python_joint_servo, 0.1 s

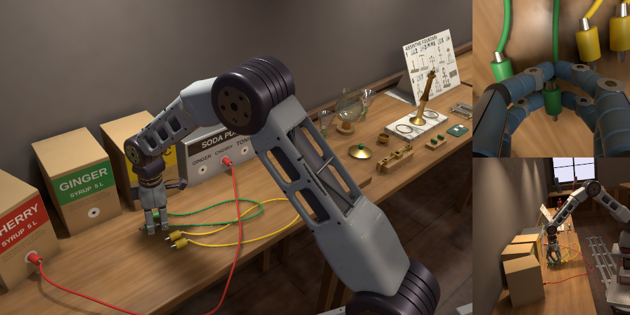R joints 55 39 94 1 47 -145, 634 -492 909, 2 0 -100, 0 100 0, 0, tips 18 -3 146, 18 9 146, -18 16 146, -18 -14 145. Torso joints 405. Base. Camera 659 304 1682, -24 -77 -58, -95 30 0
arm.servo_j([0.957, 0.686, 1.636, 0.019, 0.813, -2.536])
arm.gripper.move(0.000)
arm.move_thumb(0.018, -0.003, 0.146)
arm.move_index(0.018, 0.009, 0.146)
arm.move_middle(-0.018, 0.016, 0.146)
arm.move_ring(-0.018, -0.014, 0.145)
torso.move(0.405)
base.move(0.000, 0.000, 0.000)

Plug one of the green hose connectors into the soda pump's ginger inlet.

arm.servo_j([0.972, 0.649, 1.633, -0.005, 0.860, -2.448])
arm.move_thumb(0.018, 0.030, 0.120)
arm.move_index(0.018, -0.037, 0.108)
arm.move_middle(-0.018, -0.031, 0.112)
arm.move_ring(-0.018, 0.031, 0.112)
